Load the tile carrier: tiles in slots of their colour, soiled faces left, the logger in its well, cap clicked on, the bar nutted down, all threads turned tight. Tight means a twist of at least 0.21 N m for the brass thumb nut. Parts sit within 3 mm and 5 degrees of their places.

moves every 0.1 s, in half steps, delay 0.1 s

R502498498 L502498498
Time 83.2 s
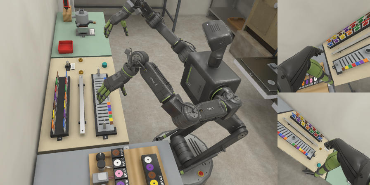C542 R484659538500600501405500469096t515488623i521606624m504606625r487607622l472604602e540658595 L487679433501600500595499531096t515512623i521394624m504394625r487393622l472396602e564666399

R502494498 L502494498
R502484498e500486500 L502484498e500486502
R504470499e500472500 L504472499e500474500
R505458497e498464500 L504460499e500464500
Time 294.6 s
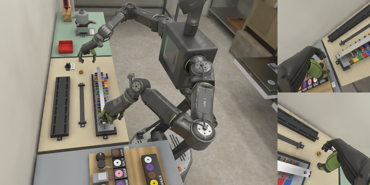C542 R438710540500600500400500494051t515514624i524580626m507579625r490541562l478540557e499654610 L492698414500600500597500524045t515483624i523424625m506423625r490459561l479461557e575659371

R456576518r500500502e485528481 L585456409500496500500r500500502l500500502
R480548510 L575460417500496500500r500500502
R495520505 L562468433500496498500r500500502
R502504502l501499501 L536482462
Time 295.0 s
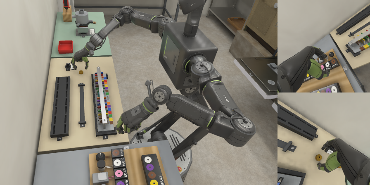C542 R427726543500600500400500496050t515514624i524580626m506579625r490540566l478540558e496659606 L510689394499600500596501527045t515483624i523424625m506423625r490459564l479461559e605649372

R502502500 L513498488r500501501
L500504498r500501501
hold
hold
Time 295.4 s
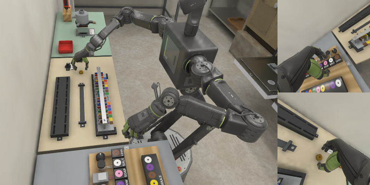C542 R427727544500600500400500496050t515514624i524580626m506579625r490540566l479539559e496659606 L515687389500600500596500528045t515483624i523424625m506423625r490460566l479461560e611646374

hold
hold
hold
R500498502 L500498502
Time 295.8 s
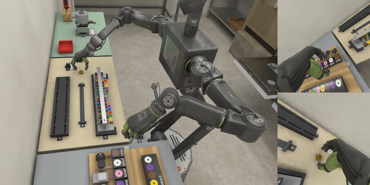C542 R427727544500600500400500496050t515514624i524580626m506579625r490540566l479539559e496659606 L515687389500600500596500528045t515483624i523424625m506423625r490460566l479461560e611646374

R499500504
hold
hold
hold
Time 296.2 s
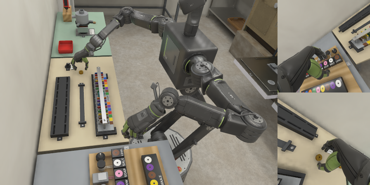C542 R427727544500600500400500496050t515514624i524580626m506579625r490540566l479539559e496659606 L515687389500600500596500528045t515483624i523424625m506423625r490460566l479461560e611646373

R502508502t500505500i500495500m500495500
R501520504
R501522504502500500500t500505500i500494500m500495500 L502498502
R502520502t500504500i500494500m500495500
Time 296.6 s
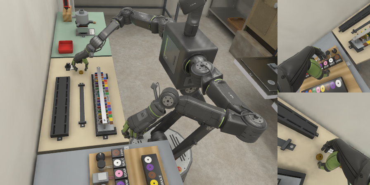C542 R427730544500600500400500496042t515518624i524575626m506575625r490540566l479539559e496660606 L515687389500600500596500528045t515483624i523424625m506423625r490460566l479461560e611646373

R502514500t500504500i500494500m500495500
R502508500t500504500i500494500m500495500
R502504500t500504500i500494500m500495500
R502502500t500504500i500494500m500495500
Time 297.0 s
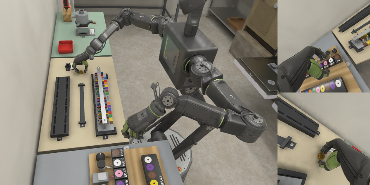C542 R427733545500600501400500496030t515523624i524568626m506569625r490540566l479539559e496661605 L515687390500600500596500528045t515483624i523424625m506423625r490460566l479461560e611647373

R502502500t500504500i500493500m500495500
Rt500504500i500493500m500495500
Rt500499500i500499499m500495500
R502498502i499500499m500495500
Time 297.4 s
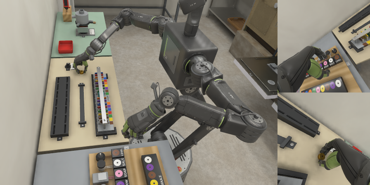C542 R427733544500600501400500496022t515525625i525562626m506563626r490540566l479539559e496662605 L515687390500600500596500528045t515483624i523424625m506423625r490460566l479461560e611647373

R502496502t500503499i499496499m500499499
Rt501510498i499493499m500499499r500500499l500500499
R502492500t501514497i499492498m500497498r500500497l501500497
R502482500m500496498
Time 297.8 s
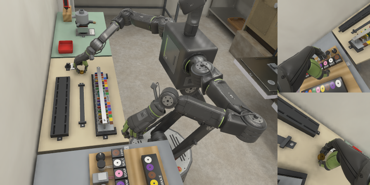C542 R427733545500600501400500496021t515525624i524562626m506561625r490540566l478539559e496661605 L515687390500600500596500528045t515483624i523424625m506423625r490460566l479461560e611647373

R500446500500498500500i499492498r500500497l501501497
R500406500500494500500r500500497
R505380495500488500500t502513497m500495498r500500497l500500498
R512380480498484500500t502514497i498491497r500500497l500500498
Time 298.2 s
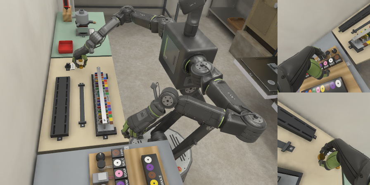C542 R427719544500600501400500493020t514526624i525561626m506561625r490540562l479540555e497657607 L515687390500600500596500528045t515483624i523424625m506423625r490460566l479461560e611647373

R528414442500482500500t502516496i498490497m500494498r500501497l500500498
R544458403500480500500r500501497l500501498e468482465
R552484382500480500500l500501498
R553494378500480500500r500501498
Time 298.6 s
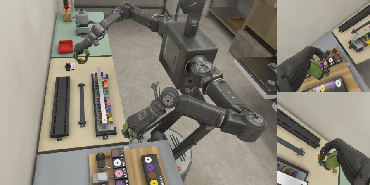C542 R434703529499600500402499479020t514526624i525561626m506561625r490540558l478541553e494651605 L515687390500600500596500528045t515483624i523424625m506423625r490460566l479461560e611646373

R555500378500480500500
R556498381498480500500
R556498381498480500500t503516496r500501499l500501499
R556498381500480500500
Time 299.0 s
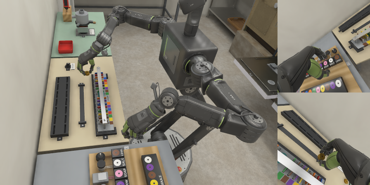C542 R446703502499600500407500464020t514526624i525561626m506561625r490541557l478541552e485652590 L515687389500600500596500528045t515483624i523424625m506423625r490460566l479461560e611646373

R554498382500482500500e467498400
R554498382498482500500i497490496r499502499e474492395
R554498382498480500500e482498396
R556498383500480500500
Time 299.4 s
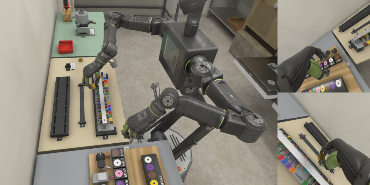C542 R458704475499600501413500451020t515526624i524561626m506561625r490543556l478542551e477651568 L515687389500600500596500528045t515483624i523424625m506423625r490460566l479461560e611646373

R556496383500480500500
R554496382498480500500
R554496382498480502500
R553500388498480502500
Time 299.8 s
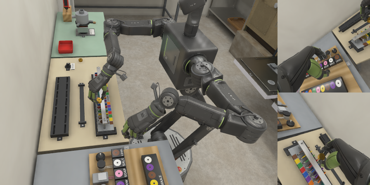C542 R470704448500600501422500438020t515526624i524561626m506561625r489543555l478542551e477652544 L515687389500600500596500528045t515483624i523424625m506423625r490460566l479461560e611647373

R542512410498480500500
R530522439498482500500
R514518472498488502500
R503508496
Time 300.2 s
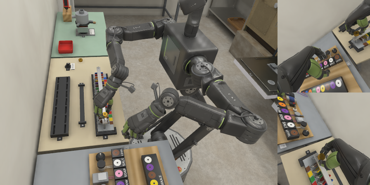C542 R479707430500600501431500427020t515526624i524561626m506561625r489543555l478542551e482653525 L515687389500600500596500528045t515483624i523424625m506423625r490460566l479461560e611647373

R501504504
R501502504
R502500502500500500500
hold
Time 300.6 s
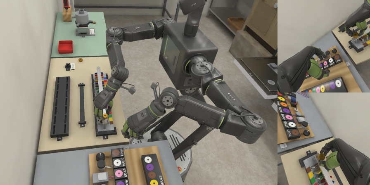C542 R479708430499600500432499427020t515526624i524561626m506561625r489543555l478542551e482655525 L515687390500600500596500528045t515483624i523424625m506423625r490460566l479461560e611647373

hold
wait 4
R501498504
hold
hold
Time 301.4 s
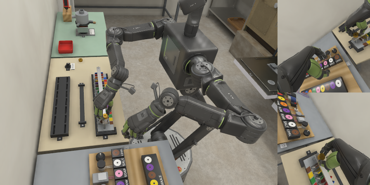C542 R479709430499600500432499427020t515526624i524561626m506561625r489543555l478542551e482655525 L515687389500600500596500528045t515483624i523424625m506423625r490460566l479461560e611647373

R502496502
hold
R500496500
R498498498
R499498496
R500500498
R502502502
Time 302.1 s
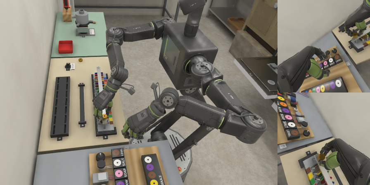C542 R478709429499600500432499427020t515526624i524561626m506561625r489543555l478542551e482655524 L515687389500600500596500528045t515483624i523424625m506423625r490460566l479461560e611647373

R501504504
R501506504
R501506504
R502506502
